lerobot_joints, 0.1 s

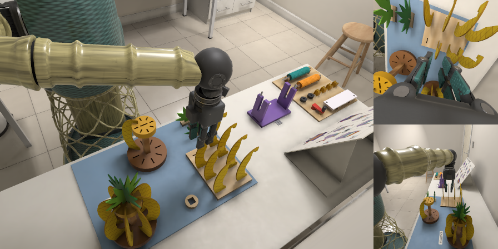R joints 113 0 78 85 114 82 -19, 662 276 190, 1 -1 -100, 98 18 0, 25. Torso joints 532. Camera 1047 52 760, -59 27 -76, 36 93 5
{"j1.pos": 113.2, "j2.pos": 0.2, "j3.pos": 78.4, "j4.pos": 85.1, "j5.pos": 114.0, "j6.pos": 81.7, "j7.pos": -19.4, "grip.pos": 22, "t1.pos": 532.2}

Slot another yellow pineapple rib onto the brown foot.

{"j1.pos": 111.7, "j2.pos": 0.0, "j3.pos": 77.2, "j4.pos": 85.7, "j5.pos": 112.7, "j6.pos": 80.0, "j7.pos": -18.9, "grip.pos": 22, "t1.pos": 532.0}
